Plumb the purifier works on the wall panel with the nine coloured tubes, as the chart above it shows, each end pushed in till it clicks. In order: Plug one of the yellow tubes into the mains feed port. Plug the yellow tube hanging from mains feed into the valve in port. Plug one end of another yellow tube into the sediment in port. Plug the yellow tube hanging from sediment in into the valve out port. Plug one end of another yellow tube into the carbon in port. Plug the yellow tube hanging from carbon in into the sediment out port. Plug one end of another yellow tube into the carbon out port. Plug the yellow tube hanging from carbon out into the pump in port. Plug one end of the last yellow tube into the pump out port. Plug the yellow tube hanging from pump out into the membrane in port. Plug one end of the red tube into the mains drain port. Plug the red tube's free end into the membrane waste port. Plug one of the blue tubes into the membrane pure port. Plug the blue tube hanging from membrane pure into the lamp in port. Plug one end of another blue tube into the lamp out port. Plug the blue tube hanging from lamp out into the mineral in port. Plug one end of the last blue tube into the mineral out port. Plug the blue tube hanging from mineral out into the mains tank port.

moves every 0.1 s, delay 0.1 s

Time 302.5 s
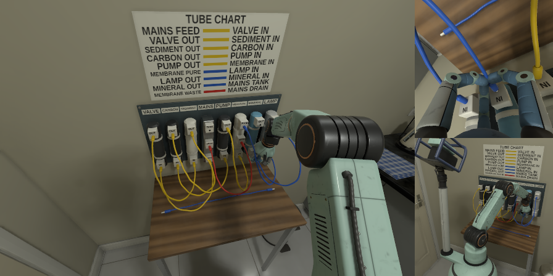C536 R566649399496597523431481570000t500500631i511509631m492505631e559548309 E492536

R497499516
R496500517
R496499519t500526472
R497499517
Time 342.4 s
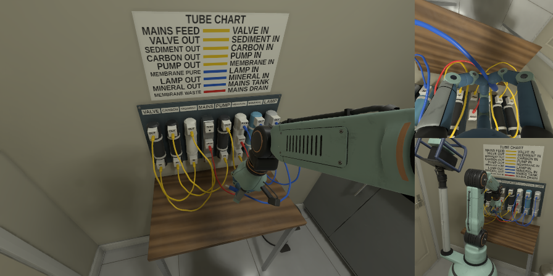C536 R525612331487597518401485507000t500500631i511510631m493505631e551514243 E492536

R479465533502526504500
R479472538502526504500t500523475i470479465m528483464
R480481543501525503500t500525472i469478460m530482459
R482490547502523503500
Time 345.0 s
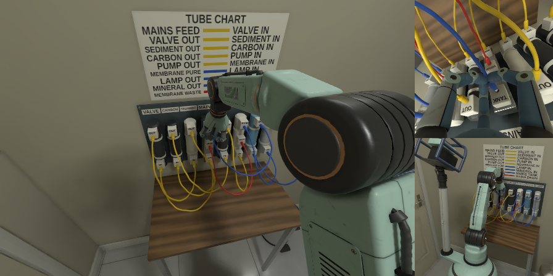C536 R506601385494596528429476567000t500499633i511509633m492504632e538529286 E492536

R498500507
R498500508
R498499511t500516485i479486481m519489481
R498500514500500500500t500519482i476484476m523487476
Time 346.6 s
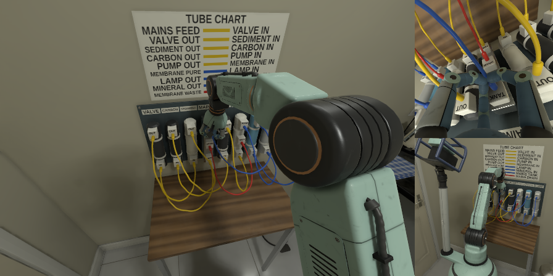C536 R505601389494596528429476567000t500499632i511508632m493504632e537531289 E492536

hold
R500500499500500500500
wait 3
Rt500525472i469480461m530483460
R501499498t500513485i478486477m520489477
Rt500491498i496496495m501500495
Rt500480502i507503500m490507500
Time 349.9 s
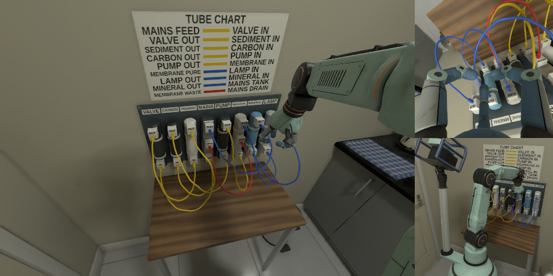C536 R564590363493596528429476566026t500479633i518510632m482511633e553517261 E492536

R518503495
hold
R501500500
hold
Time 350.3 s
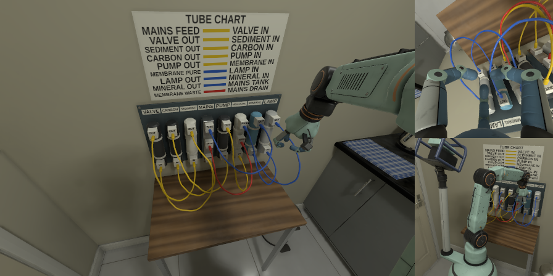C536 R571592361494596528429476567026t500479633i518510632m482511633e553517260 E492536

hold
hold
hold
hold
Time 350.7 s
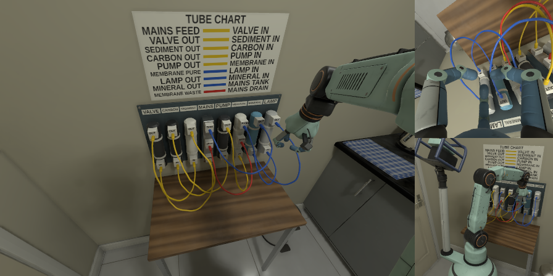C536 R571592361494596528429477567026t500479633i518510632m482511633e553517260 E492536

hold
hold
hold
hold
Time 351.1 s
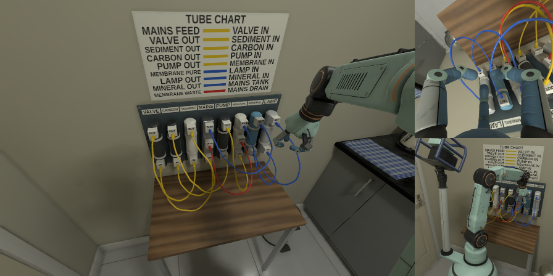C536 R571592361494596528429477567026t500479633i518510632m482511633e553517260 E492536

done
